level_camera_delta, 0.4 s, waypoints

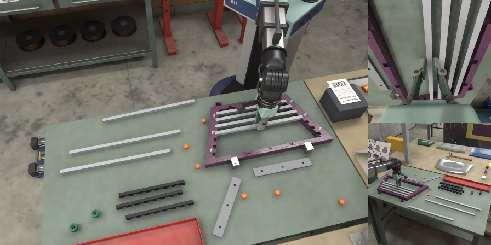R 271 931 639, 0 100 0, -21 0 98, 16. Base. Camera 965, -1 82 57, 100 1 0

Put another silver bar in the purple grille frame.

R458448508500500500508 B500500500
